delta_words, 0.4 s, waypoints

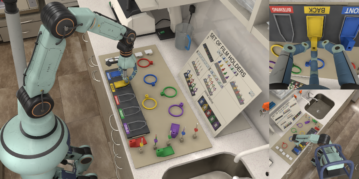R -49 1023 1014, 1 99 -10, 21 10 97, 11, tips 0 -14 146, 12 7 146, -10 6 146. Base. Camera 1086, -1 74 68, 100 1 0

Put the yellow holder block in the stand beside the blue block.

R down 2 away 1 tipaway 0 close 11t500510495i488492493m510494494 B500500500
